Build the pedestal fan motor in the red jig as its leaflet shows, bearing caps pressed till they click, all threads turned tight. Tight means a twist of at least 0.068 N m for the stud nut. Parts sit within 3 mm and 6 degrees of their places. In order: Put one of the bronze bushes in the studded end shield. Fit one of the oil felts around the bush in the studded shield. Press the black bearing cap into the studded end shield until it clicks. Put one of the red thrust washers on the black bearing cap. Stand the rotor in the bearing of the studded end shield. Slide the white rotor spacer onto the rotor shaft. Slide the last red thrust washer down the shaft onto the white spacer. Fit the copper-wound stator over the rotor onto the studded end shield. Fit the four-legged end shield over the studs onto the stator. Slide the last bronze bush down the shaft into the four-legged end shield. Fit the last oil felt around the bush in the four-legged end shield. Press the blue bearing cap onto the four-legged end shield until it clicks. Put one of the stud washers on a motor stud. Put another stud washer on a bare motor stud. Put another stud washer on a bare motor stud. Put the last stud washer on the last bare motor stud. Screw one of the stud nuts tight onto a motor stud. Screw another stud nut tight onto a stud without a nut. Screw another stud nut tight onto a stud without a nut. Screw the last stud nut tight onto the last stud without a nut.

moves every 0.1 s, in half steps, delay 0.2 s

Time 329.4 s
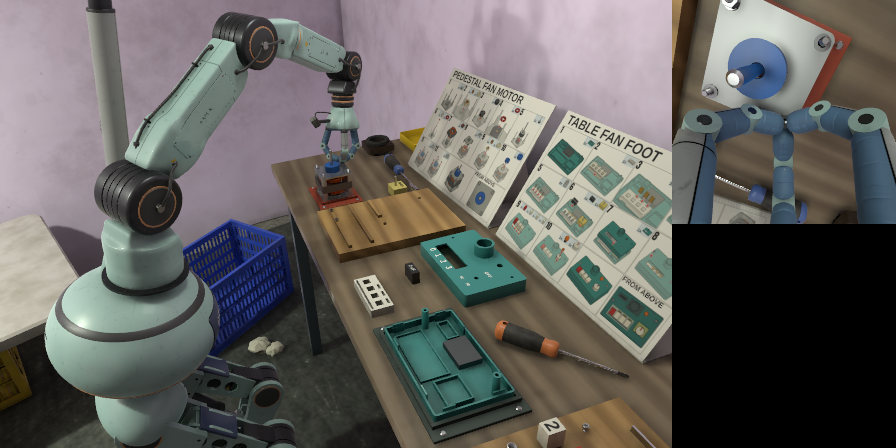C530 R489637574489598482494518598004t500491633i510505633m492504633e448544520

R502502502500504500500t500516485
hold
R500500500
hold
hold
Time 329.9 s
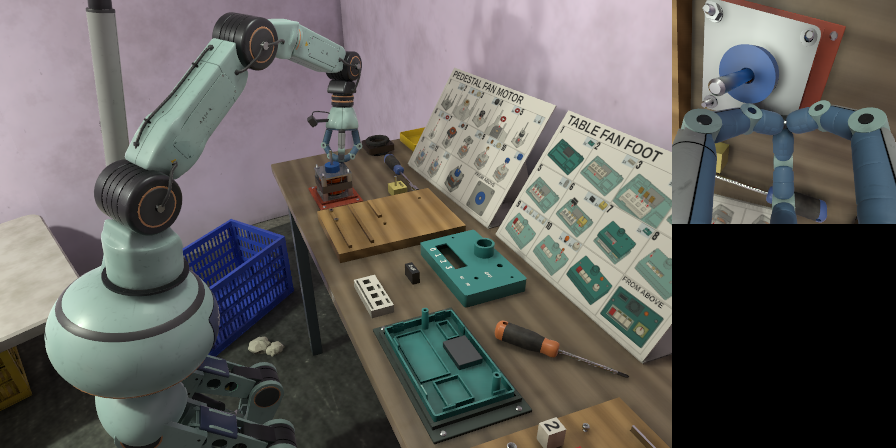C530 R489637574489598482501519598004t500491633i510505633m492504633e448544520

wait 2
Rt500511491i487492490m513494489
R500498502t500502499i497498499m503499499
Rt500498500i501501500m499501500
R500494500t500499500i501501500
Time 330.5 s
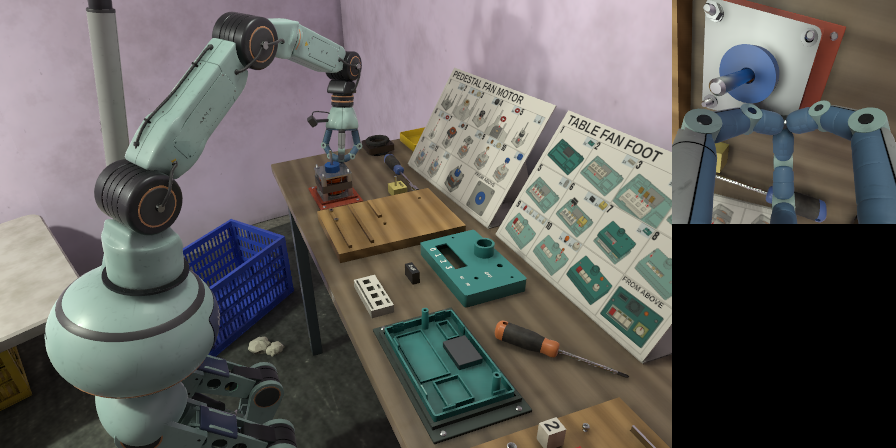C530 R489637574489598482501519598004t500491634i510505633m492504633e448544520

R500482500t500497500i503502500m497502500
R500464498t500493500i505503500m494503500
R498446484504496500500t500494499i503502500m495503500
R497434464506492498500
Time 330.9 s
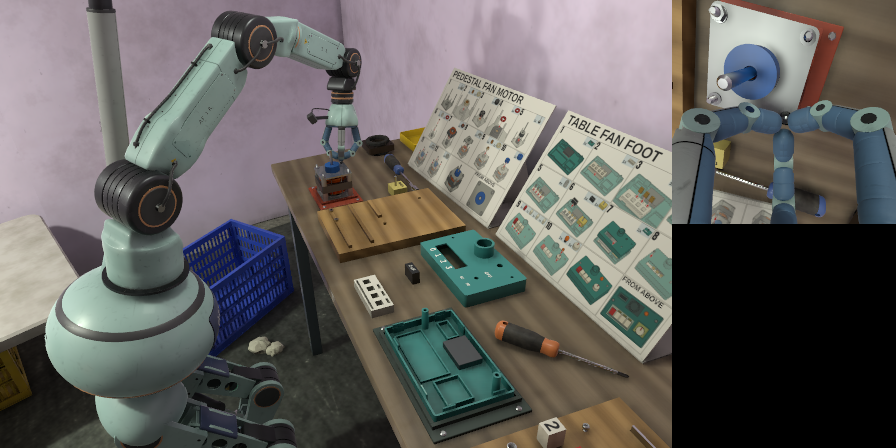C530 R489634574489598482501519598008t500488634i512506633m490505633e447544520

R495444434508490496500
R491464410508488496500
R489484398508488498500i500500499
R492500394508488498500t500501500
